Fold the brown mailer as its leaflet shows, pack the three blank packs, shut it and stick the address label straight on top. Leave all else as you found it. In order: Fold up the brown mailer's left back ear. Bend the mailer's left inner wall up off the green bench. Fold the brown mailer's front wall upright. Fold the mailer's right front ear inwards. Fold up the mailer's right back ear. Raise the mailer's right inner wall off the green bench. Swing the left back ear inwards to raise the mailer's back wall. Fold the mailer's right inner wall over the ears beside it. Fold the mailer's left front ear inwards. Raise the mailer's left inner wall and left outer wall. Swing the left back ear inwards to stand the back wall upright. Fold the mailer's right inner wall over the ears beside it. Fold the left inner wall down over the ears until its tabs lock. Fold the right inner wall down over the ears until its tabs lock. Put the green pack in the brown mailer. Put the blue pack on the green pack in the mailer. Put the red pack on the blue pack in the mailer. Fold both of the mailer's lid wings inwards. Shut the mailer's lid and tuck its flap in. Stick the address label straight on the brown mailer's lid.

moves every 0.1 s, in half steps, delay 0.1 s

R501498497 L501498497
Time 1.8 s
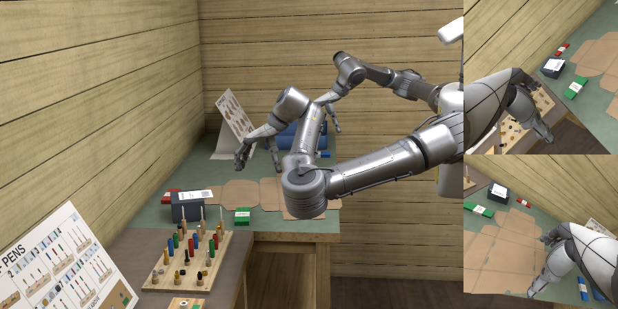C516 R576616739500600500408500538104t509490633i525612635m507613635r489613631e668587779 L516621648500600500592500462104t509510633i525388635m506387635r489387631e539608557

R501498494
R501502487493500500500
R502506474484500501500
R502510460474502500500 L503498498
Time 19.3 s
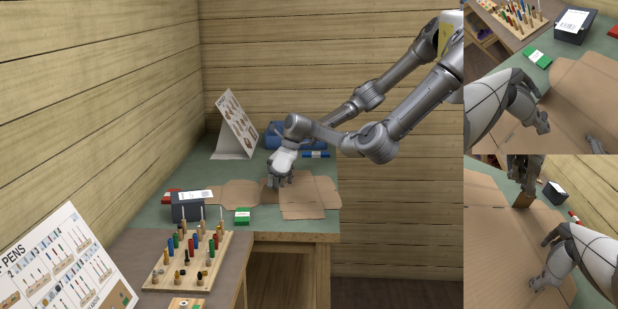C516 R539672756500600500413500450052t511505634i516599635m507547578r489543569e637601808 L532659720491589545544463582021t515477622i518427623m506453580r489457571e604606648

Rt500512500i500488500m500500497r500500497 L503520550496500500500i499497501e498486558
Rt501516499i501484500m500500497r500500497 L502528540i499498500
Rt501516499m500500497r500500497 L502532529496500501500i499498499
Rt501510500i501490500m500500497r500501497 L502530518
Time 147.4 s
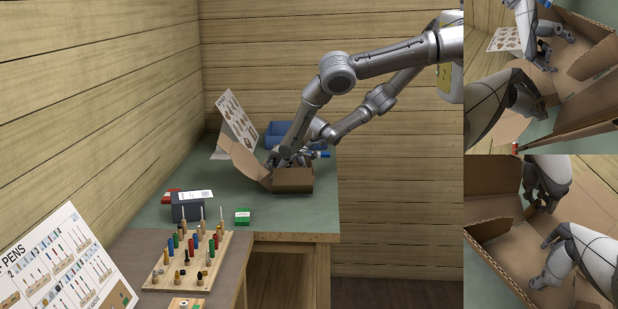C516 R551672762499600500402499482051t511504634i515593635m507548572r489545564e650607813 L530661738452587496511502401000t519455622i520441624m507453573r489456564e576554659

Rt500510500i501494500m500500499r500500499 L537524495500498517500t502481490m500500497r500499498e506514517
Rt500508501i501495501m500501497r500500498 L536528493500498517500t502481491m500499497e508530504
Rt500506501i501496501m500501498 L529530492499498515500t501481491r500498499e508536499
Rt500505500i501498500m500500501r500500501 L521528492498500511500t501481491e508536497
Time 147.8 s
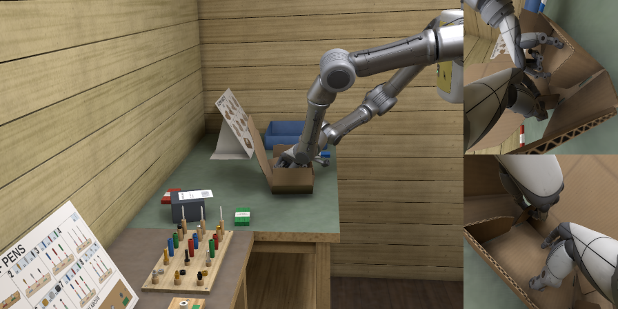C516 R551672763499600500402499482051t511504634i515594635m507548571r489545564e650606813 L537664738440580497511505401000t519454621i520441624m507452569r489455561e577554663

Rt500505500i501497500 L513522495498500507500t501481491e506528493
Rt500508500i501494500r500500501 Lt501481491e504516499
Rt500506501i501496501r500500499 Lt501481491
Rt500505501i501498501r500500499 Lt501481491i504522485
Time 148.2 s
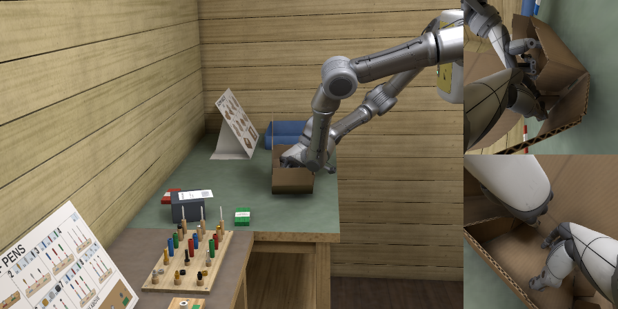C516 R551672762500600500402499482051t511504634i515593635m507548572r489545564e650607813 L540666737435576497510505401000t519454621i520441624m507451568r489453560e577558662

Rt500504501i501499501m500500501r500500501 Lt501481491
R509524490t500505500i501498500m500499502r500499502 L501510485t501481491
R511524472t500508500i501494500m500500501r500500501 L505510466t501481491e497514463
R515524454t500510500i501492500m500500498r500501498 L509510450499498498500t501481491i504522486e496520444
R516524445t500509500i502493501m500500497r500501497 L510510441t501481491e498520437
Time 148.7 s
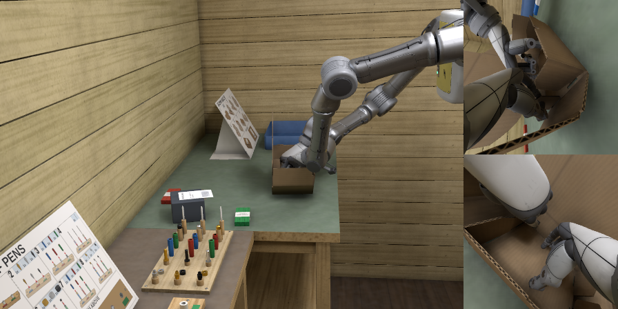C516 R551672761500600500402500482050t511504634i515594635m507547574r489545565e649607812 L540666735435576497510505401000t519454621i520441624m507451568r489453560e577559659

R515524443499500498500t500507500i502495501m500500497 L508510442t501481491e502522435
R516524445499498498500t500504501i502497501m500500499 L507510444499496498500t501481491e504524437
R517524447t500503500i502498500m500500501r500499502 L508510446t501481491e506524436
R517524447t500502500i502498500m500500503r500499503 L508510446t501481491e509524437
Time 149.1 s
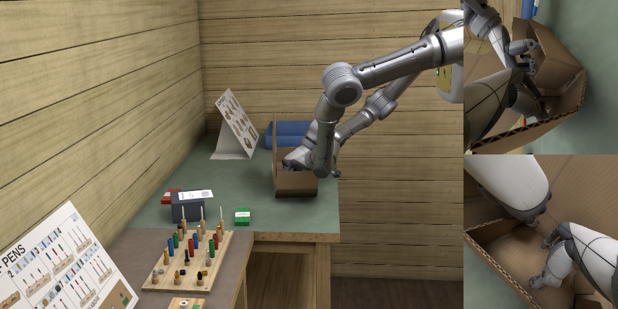C516 R553672751499600500402500481049t511506634i514594635m507547570r489546562e648610807 L542666725435576497511505401000t519454621i520441624m507451568r489453560e577562645

R517524447i502499500m500500504r500499504 L507508444498498501500t501481491e510518441
R516522445499500498500i502499501m500500504 L507508444t501481491e508510452
R514522457t500501501m500500503r500500503 L505508456t501481491e505504468
Ri502499501m500500502 L503508473499496498500t501481491e503504486
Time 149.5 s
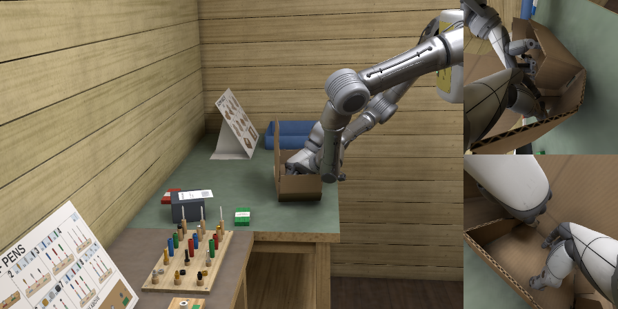C516 R554672741500600501402500480049t511506633i514595635m507547575r489544566e647613801 L544666715435576496512505401000t519454621i520441624m507451568r489453560e578564633

R509524490m500500502r500500502 Lt501481491e501502497
Lt501481491
Lt501481491
R508520497t500501500 Lt501481491i505523485
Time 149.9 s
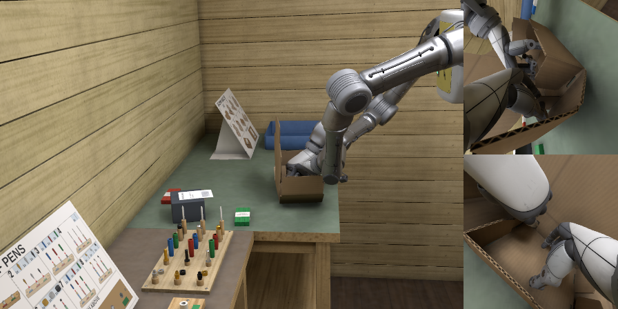C516 R555672738500600500402500480049t511506634i514595635m507547577r489544569e647613799 L545666712435576496513505401000t519455621i520441624m507452568r489453560e578564631

R508512497i502498501 L498508494t501481491
R508506497t500502500m500500499 L498506494t501481491i505522485
R507500495r500500499 L499506496t501481491
R505486496t500504500i502493500m500500498r500500498 L499504496t501481491
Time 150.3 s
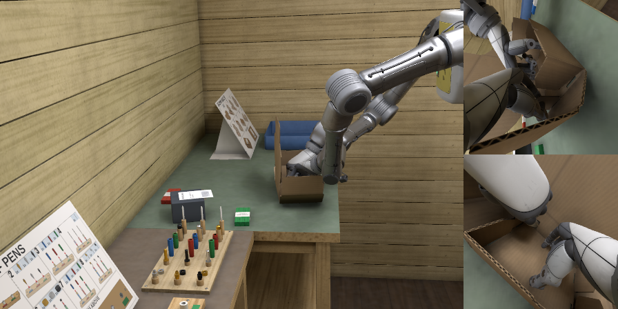C516 R555672738500600500402500480048t512508634i514596635m507547577r489544569e647614800 L545666712436576496513505401000t519455621i519441623m507452568r489453560e578564631

R504468499t500506500i501491500m500500497r500500497 Lt501481492
R502464499t500497500i500503500m500500504r500499504e488484513 L500502496t501481491i505522485
Ri500506500 Lt501481491
R502496499r500500504 Lt501481491
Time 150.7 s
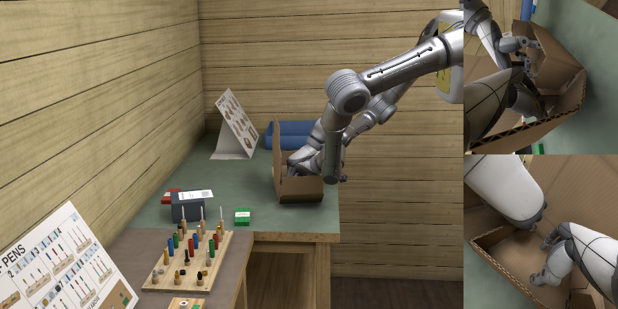C516 R556667738500600500402500480042t512511634i516590636m507547576r489544568e647612801 L544666712436576495513505401000t519455621i519441623m507452568r489453560e578564631

Lt501481491
Lt501481491
R502498499 L502498499500500500500t501481491
Lt501481492
Lt501481492
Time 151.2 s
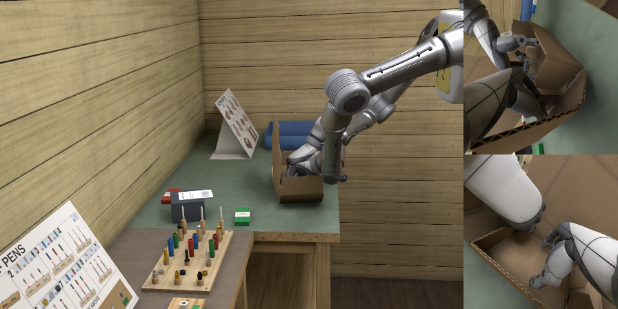C516 R556666738501600500402501480049t511506634i516596636m507547580r489544572e646612802 L544666712436576495513505401000t519455621i519441623m507452568r489453560e578564631

Lt501481491
Lt501481491
Lt501481491
L504506499t501481491
R503498501501500502500 L506508498t501481491
L504508499t501481491
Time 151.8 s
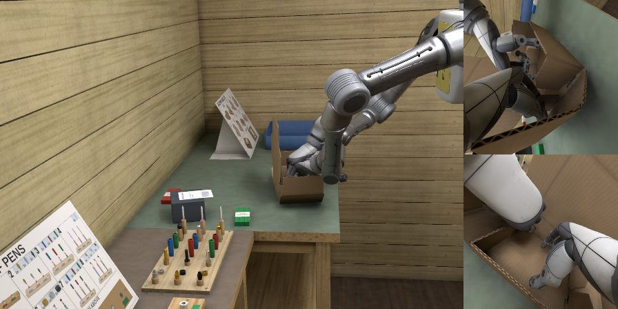C516 R556666738500600500402500480049t511506634i516596636m507547580r489544572e646612802 L545666712436576495513505401000t519455621i519441623m507452568r489453560e578564631

R502498499 Lt500481491
Lt500481491
Lt500481491
R503490503i500499500 Lt500481491
R508450516499502503500t501504497i500495496 Lt500481491
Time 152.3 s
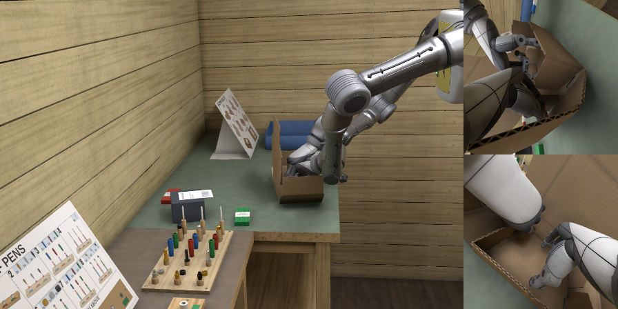C516 R556666738500600500402500480049t511506634i516596636m507547580r489544572e647612802 L545666712435576495513505401000t519455621i519441623m507452568r489453560e578564631

R514414538498506505500t502507494i500492493 Lt500481492
R526418571498514507500t502509491i500491490 Lt500481492
R538438597500520511500t502509491e557482568 Lt500481492
R542448608499522513500t501504495i500496495 Lt500481491
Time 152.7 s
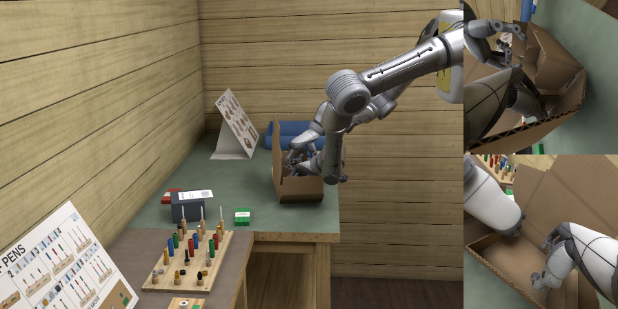C516 R559652746496600499401496485037t513514628i516586628m507547580r489544572e651609810 L545666712435576495513505401000t519455621i519441623m507452568r489453560e578564631

R540448609498522511500t500502497i500497498 Lt500481491
R540448609498522511500 Lt500481491i505522485
R540456609498522511500t500501499 Lt500481492
R541478604500522513500t500500502i500499500e582478544 L503506497t500481492
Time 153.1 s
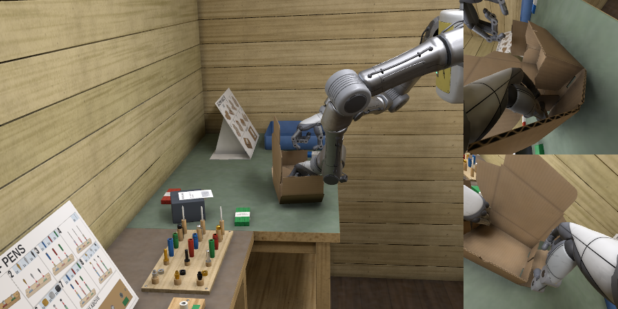C516 R567641769486599499401487502030t514518622i516581623m507547580r489544572e668605825 L545666712435576495513505401000t519455621i519441623m507452568r489453560e578564631

R536510591500520511500t500503502i501496499m500500499r500500499e578490527 Lt500481492
R521564556500512506500t500501500i500499500m500499500e558516496 Lt500481492
R507594519t500502499i500499500e532534471 Lt500481492
R502566499t500500499i499502501e513526476 Lt500481491
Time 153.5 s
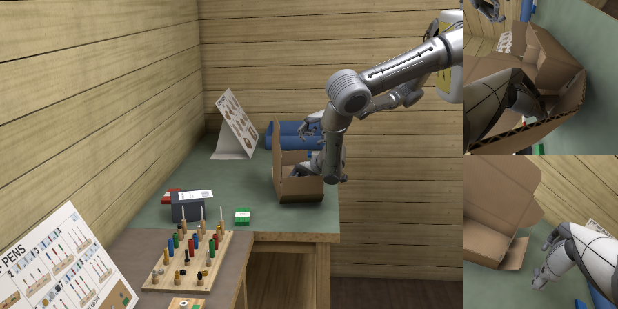C516 R573644788479598500403480514027t515520623i517579623m507547580r489544571e684603830 L545666712435576495513505401000t519455621i519441623m507452568r489453560e578564631

R501522497i500502500r500500501 Lt500481491
Rm500501500 Lt500481491
Lt500481492
R500502494501500502500 Lt500481492
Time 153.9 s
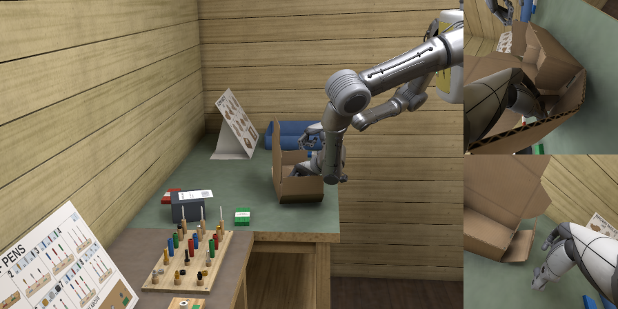C516 R573652788479598500403479515027t515520622i517581623m507547580r489544572e686607827 L545666712435576495513505401000t519455621i519441623m507452568r489453560e578564631

R490510472500496506500 L501506497t500481492
R483516455499494509500 Lt500481491
R489510453500496513500 L499504498t500481491
R497504463501498515500 Lt500481492
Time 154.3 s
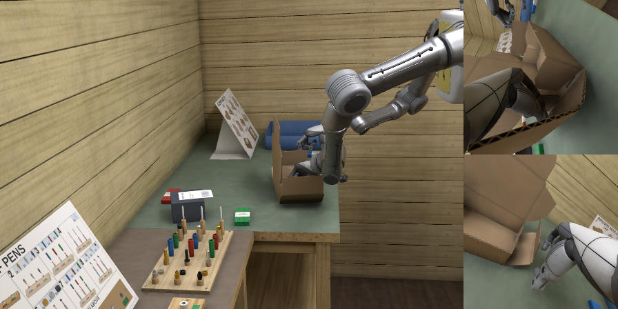C516 R571654783476597499404476512028t515520622i517581623m507547580r489544572e685610823 L545666712435576495513505401000t519455621i519441623m507452568r489453560e578564631

R502502470499500515500 Lt500481492
R503504473499500515500 Lt500481492
R502508476499500515500 Lt500481492
R500510477499500515500 Lt499481492
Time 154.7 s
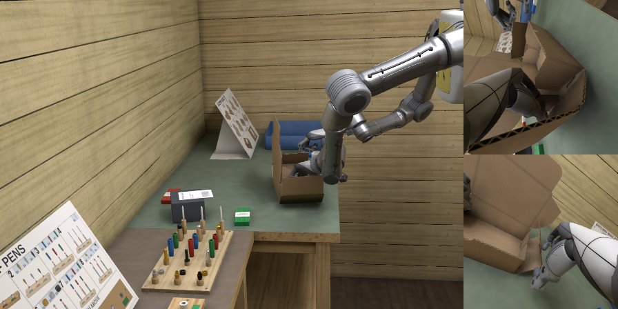C516 R571655776465594500407466512028t515520622i517582623m507547580r489544572e689616816 L545666713435576495513505401000t519455621i519441623m507452568r489453560e578564631

R502512478499500515500i500499501 Lt499481492
R501514478499500515500e520522463 Lt499481491
R499516481499500515500e519522459 Lt499481491
R499516481500500513500 Lt499481492i505523485
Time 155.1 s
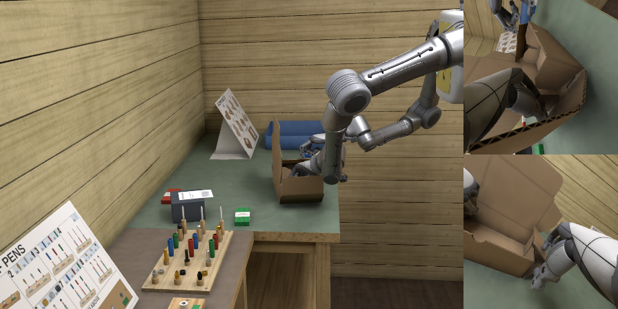C516 R570657772455589499411456512028t515520622i517581624m507547580r489544572e694622807 L545666712435576495513505401000t519455621i519441623m507452568r489453560e578564631

R494512483 Lt499481492
R487504488 Lt499481492
R482502492 Lt499481491
R483502494 Lt499481491
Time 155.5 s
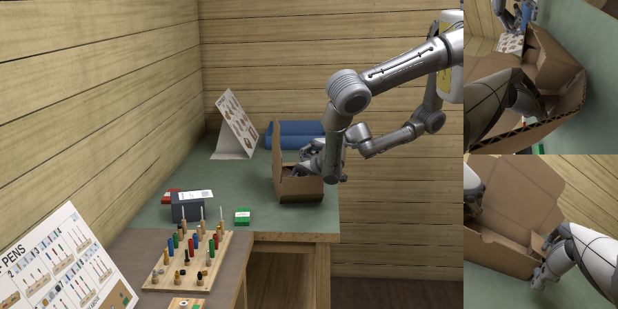C516 R568659769450587499414451512028t515520622i517581624m507547580r489544572e695625801 L545666713435576495513505401000t519455622i519441623m507452568r489453560e578564631

R486502497i500500499 Lt499481491
R491504499 Lt499481491
R496508500 Lt499481491
R499512498 Lt499481491
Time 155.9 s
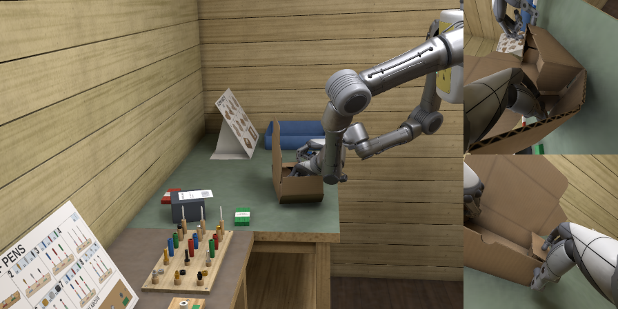C516 R565660768450587499414451512028t515520622i517581623m507547580r489544572e692626799 L544666713435576495513505401000t519455621i519441623m507452568r489453560e578564631

R501514497t500501500 Lt499481491
R502514499500500500500 Lt499481491
R500514500t500503499i500498501m500500499r500500499 Lt499481491
Rt500505499i500494500m500500497r500500497 Lt499481491
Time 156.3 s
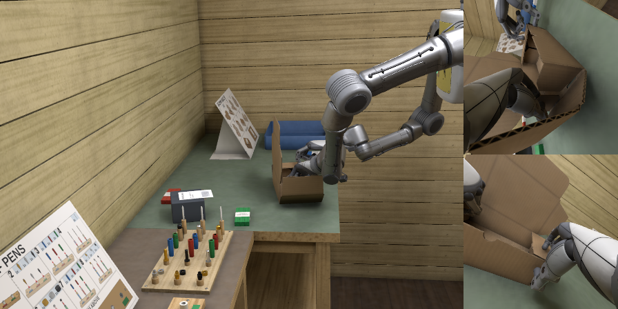C516 R565661768449586499414450512029t515520622i517583622m507547580r489544572e693626798 L545666712435576495513505401000t519455621i519441623m507452568r489453560e578564631

Rt500504499m500500496 Lt499481491
Rt500504499r500500497 Lt499481491
Rm500500497r500500497 Lt499481491
Rt500504500m500500497r500500497 Lt499481491
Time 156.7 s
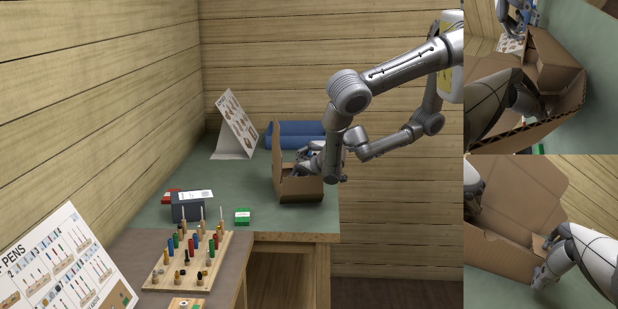C516 R565661768449586499415449512028t515521622i517583622m507547576r489544569e693626798 L545666712435576495513505401000t519455621i519441623m507452568r489453560e578564631

Rt500504500m500500497r500500497 L500502500t499481491
Rt500503500m500500497r500501497 Lt499481491
R499514498i501495501m500500497 Lt499481491
R497516499r500501498 Lt499481491
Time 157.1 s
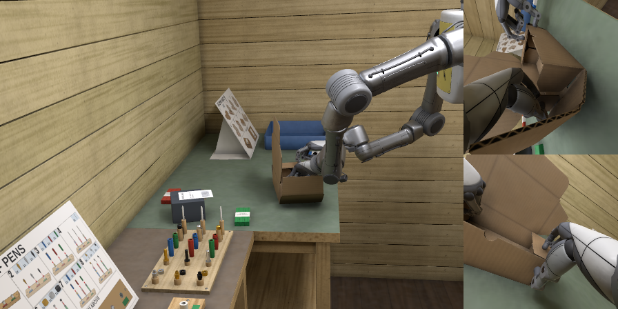C516 R565661768449586499415449512028t515521622i517583622m507548573r489544564e693626798 L544666713436576495513505401000t519455621i519442623m507452568r489453560e578564631

Rt500502500r500501499 Lt499481491
R497518499i500496501 Lt499481491
R497520499m500500501r500500501 Lt499481491i505522484
R497522499 Lt499481491
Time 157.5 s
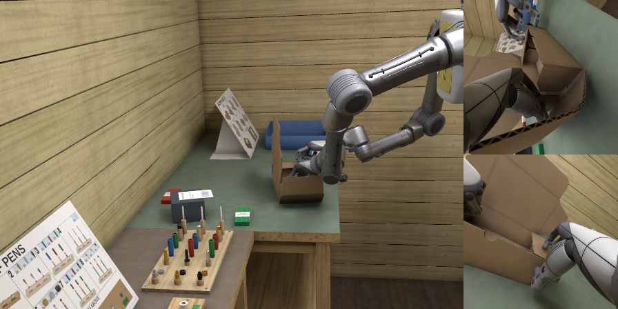C516 R565661768448586499415449512028t515521622i517583621m507548571r489545563e693627797 L545666713435576495513505401000t519455622i519442623m507452568r489453560e578564631

Lt499481491
Lt499481491
Lt499481491
Lt499481491
Rm500500501r500500501 Lt499487494i504517489
Lt500496499i501505498
Lt500501500i500499500
hold
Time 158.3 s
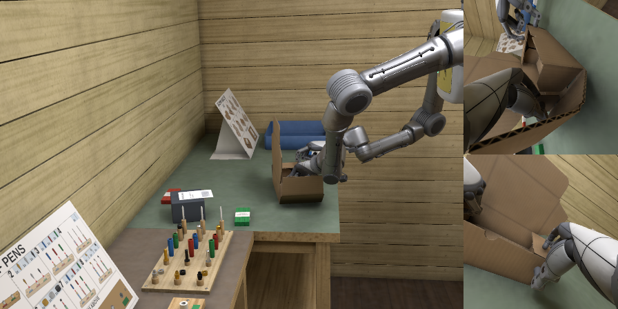C516 R565662768448585499415448512028t515521622i517583621m507548572r489545565e694627797 L545666713435576495513505401000t519456622i519441624m507452568r489453560e578564631

L499500498t500501500i500499500
hold
Lt500503500i500497500
L500500500t499508500i499493500m500501504r500502504
Lt498511500i498490500m500502507r500501505
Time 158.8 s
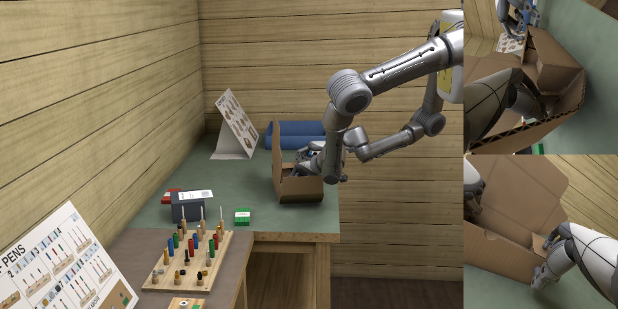C516 R565662768448585499415448512028t515521622i517583621m507548572r489545565e694627797 L545666712436576495513505401000t518458622i519439624m507452568r489453560e578564631

Lt499509500i499492500m500502508r500501506
Lm500500507r500501506
Lm500499505
Lm500500503r500502504
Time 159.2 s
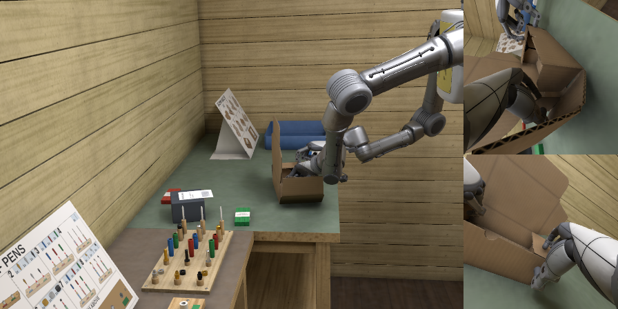C516 R565662768448585499415448512028t515521622i517583621m507548572r489545565e694627797 L545666712436576495513505401011t517469622i518429624m507454577r489455567e578564631

Lm499500503
hold
L500498500m500499503
L500496500m500499503
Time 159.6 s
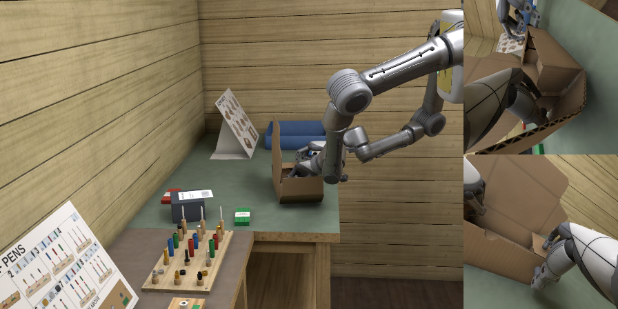C516 R565662768448585499415448512028t515521622i517584621m507548572r489545565e694627797 L545666712435576495513505401012t516469622i518428624m506454579r489457571e578564631

L500498500
hold
Lm500500499
hold
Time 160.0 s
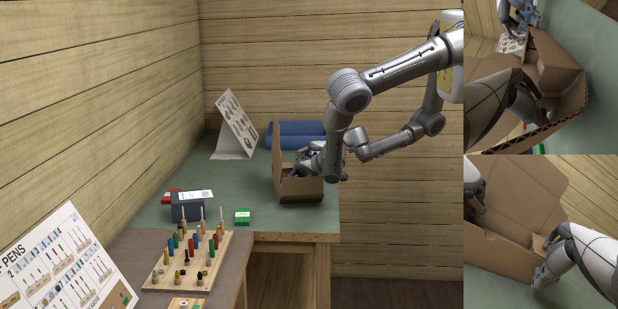C516 R565662768448585499415448512028t515521622i517583621m507548572r489545565e694627797 L545666712436576495513505401013t516469622i518428624m506453582r489457571e578564631

hold
hold
hold
L500502500
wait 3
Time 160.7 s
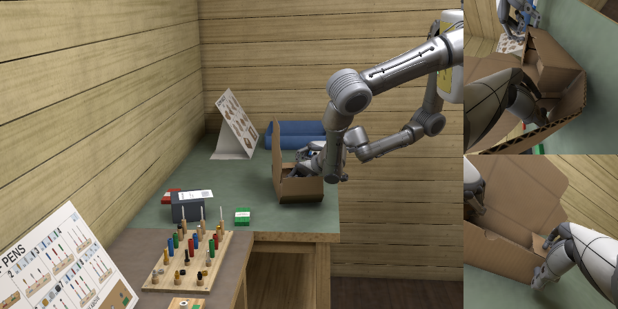C516 R565662768448585499415448512028t515521622i517583621m507548572r489545565e694627797 L545666712436576495513505401013t516469622i518428624m507453581r489457571e578564631

L497500499t500497501i500504500
L497502499t500496501i500505500
Lt501496500i501505500
Lt501494500i501505500
R497518499 Lt501495500i501505500
